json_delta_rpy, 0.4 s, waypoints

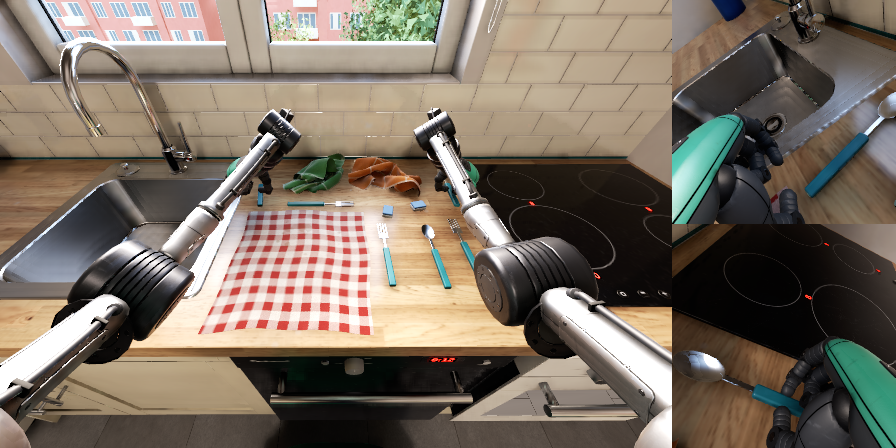R 672 -303 182, 24 0 -97, -11 -99 -3, 3, tips 17 33 106, 18 58 108, 6 44 67, -10 42 60, -21 40 54. L 646 210 201, 17 1 -98, -13 -99 -4, 14, tips 17 -26 106, 18 -67 107, 6 -43 74, -9 -41 66, -22 -39 60. Base. Head 0 39. Camera 120 0 590, 73 0 -69, 0 -100 0

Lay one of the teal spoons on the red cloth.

{"right": {"position": {"x": -42.5, "y": 31.1, "z": 14.3}, "rotation": {"roll": 0.1, "pitch": 0.4, "yaw": 12.7}, "grip": 0.00, "thumb": {"thumb_x": 0.0, "thumb_y": 5.0, "thumb_z": -1.9}, "index": {"index_x": 1.0, "index_y": -7.2, "index_z": -3.2}, "middle": {"middle_x": 0.0, "middle_y": 1.2, "middle_z": -2.2}, "ring": {"ring_x": 0.0, "ring_y": 1.0, "ring_z": -2.6}, "little": {"little_x": -0.1, "little_y": 1.0, "little_z": -2.3}}, "left": {"position": {"x": -0.3, "y": -0.1, "z": 0.2}, "grip": 0.15, "thumb": {"thumb_x": 0.0, "thumb_y": 0.2, "thumb_z": -0.2}, "index": {"index_x": 0.0, "index_y": -0.1, "index_z": 0.1}, "middle": {"middle_x": 0.0, "middle_y": 0.0, "middle_z": 0.1}, "ring": {"ring_x": 0.0, "ring_y": 0.0, "ring_z": 0.1}, "little": {"little_x": 0.1, "little_y": 0.0, "little_z": 0.1}}, "head": {"pan": 0.1, "tilt": 0.1}}
